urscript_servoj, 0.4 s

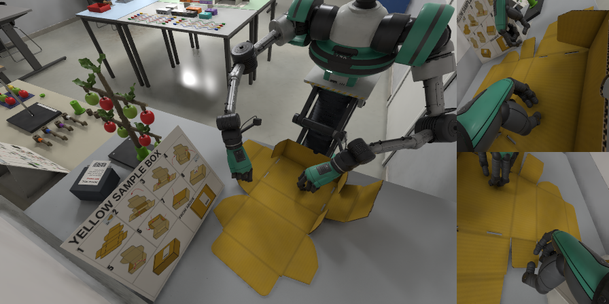R joints 79 25 -82 55 91 -60 -36, 620 -114 827, -8 -17 -98, 46 86 -19, 7, tips 21 33 104, 17 67 108, 6 44 74, -10 40 66, -22 39 60. L joints 32 36 -37 101 51 -61 -12, 506 110 795, 2 -1 -100, -68 73 -2, 16, tips 16 -35 121, 23 -65 124, 6 -66 124, -10 -41 64, -21 -39 58. Torso joints 252. Base. Camera 1005 167 1497, -49 -44 -75, -61 79 -6
servoj([1.3858, 0.4295, -1.4337, 0.9636, 1.5967, -1.0423, -0.6364]) # right
rq_move(235) # right
set_thumb([0.021, 0.033, 0.104]) # right
set_index([0.017, 0.067, 0.108]) # right
set_middle([0.006, 0.044, 0.074]) # right
set_ring([-0.010, 0.040, 0.066]) # right
set_little([-0.022, 0.039, 0.060]) # right
servoj([0.5516, 0.6282, -0.6429, 1.7580, 0.8887, -1.0705, -0.2090]) # left
rq_move(212) # left
set_thumb([0.016, -0.035, 0.121]) # left
set_index([0.023, -0.065, 0.124]) # left
set_middle([0.006, -0.066, 0.124]) # left
set_ring([-0.010, -0.041, 0.064]) # left
set_little([-0.021, -0.039, 0.058]) # left
set_torso([0.252])
set_base([0.000, 0.000, 0.0000])

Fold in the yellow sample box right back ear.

servoj([1.2224, 0.5818, -1.3056, 1.0426, 1.8030, -0.8370, -0.9051]) # right
rq_move(218) # right
set_thumb([0.018, 0.027, 0.106]) # right
set_index([0.017, 0.068, 0.108]) # right
set_little([-0.021, 0.039, 0.059]) # right
servoj([0.5446, 0.6241, -0.6540, 1.7311, 0.8836, -1.0654, -0.2208]) # left
rq_move(175) # left
set_thumb([0.015, -0.025, 0.124]) # left
set_index([0.023, -0.070, 0.125]) # left
set_middle([0.006, -0.068, 0.125]) # left
set_torso([0.251])
set_base([0.000, 0.000, -0.0002])
